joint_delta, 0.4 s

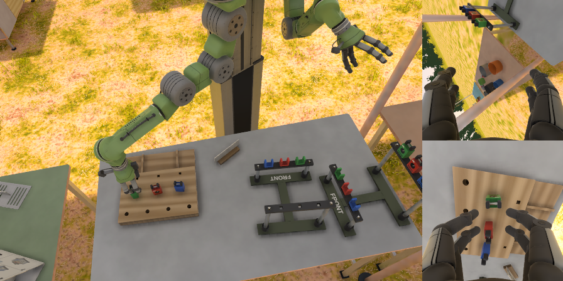R joints 85 19 60 6 33 -103 148, 131 -722 136, 1 1 -100, -94 35 0, 48, tips 18 -32 147, 18 32 147, -18 32 147, -18 -32 146. L joints -25 -56 70 127 105 121 150, 406 193 413, 73 26 -63, -66 4 -75, 126, tips 18 74 147, 18 -74 147, -18 -74 147, -18 74 147. Torso joints 839. Base. Camera 784 -699 1139, -51 28 -81, 58 81 -9

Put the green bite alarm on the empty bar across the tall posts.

R504509487502495508496501t500500500i500500500m500500500r500500500 L498500501499498501500500 B500500500
